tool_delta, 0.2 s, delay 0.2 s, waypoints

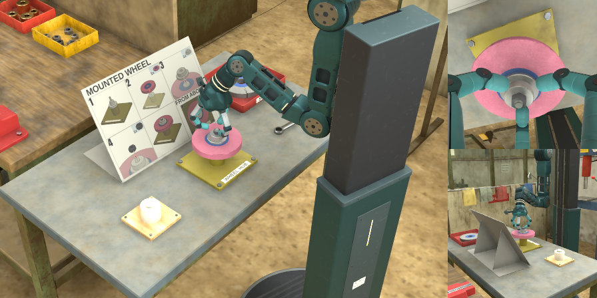R -13 1270 1595, 1 100 -1, 100 -1 1, 41, tips 0 -26 136, 23 13 136, -28 16 138. Base. Camera 1392, 1 65 76, 100 -1 0

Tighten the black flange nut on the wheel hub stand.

R463498500500501500497t500499501i499500500m506497499
